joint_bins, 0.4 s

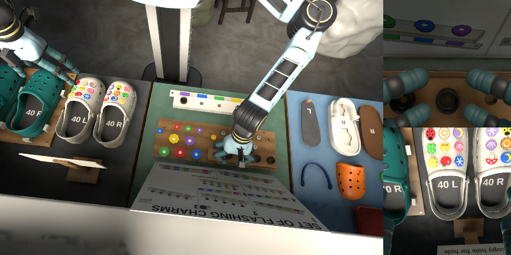R joints 106 51 -92 103 -78 98 142, 465 -211 240, 0 0 -100, 0 100 0, 112, tips 19 -66 131, 19 66 131, -19 66 131, -19 -66 131. L joints 80 59 -97 88 -107 59 -53, 576 342 42, 33 2 -94, 5 -100 -1, 29, tips 19 22 109, 19 -22 109, -19 -23 109, -19 22 109. Torso joints 635. Base. Camera 735 189 710, -36 0 -93, -15 99 6

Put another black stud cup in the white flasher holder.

129 128 128 128 129 129 128 255 128 128 128 128 128 128 128 128 128 128 128 128 134 126 116 126 131 122 130 66 128 128 128 128 128 128 128 128 128 128 128 128 126 128 128 128
